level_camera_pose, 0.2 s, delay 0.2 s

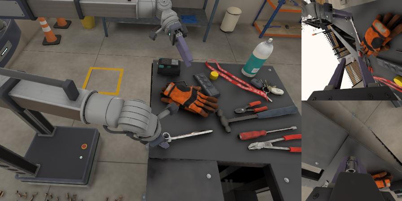R 57 530 227, 34 92 17, -46 0 89, 30. L 150 397 475, 38 37 -85, 11 89 43, 38. Camera 571, 2 80 59, 100 -3 0
R514632307534592517454500589030 L537599369538537415511589543038

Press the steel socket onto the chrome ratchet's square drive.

R514639307533593517454500589019 L538605369538536415511590543038
